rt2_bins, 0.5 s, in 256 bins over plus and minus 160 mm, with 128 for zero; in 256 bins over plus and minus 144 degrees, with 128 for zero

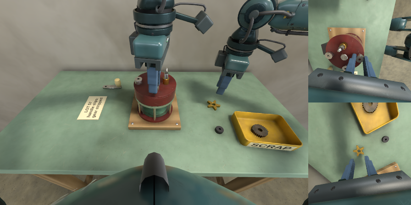R 440 -223 92, 0 0 -100, -93 36 0, 31. L 359 -1 166, 0 0 -100, -98 22 0, 22. Base. Head 0 46. Camera 110 0 357, 70 0 -72, 0 -100 0

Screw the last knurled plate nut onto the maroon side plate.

0 128 125 92 128 128 146 184 128 128 128 128 128 128 255 128 128 128 128 128
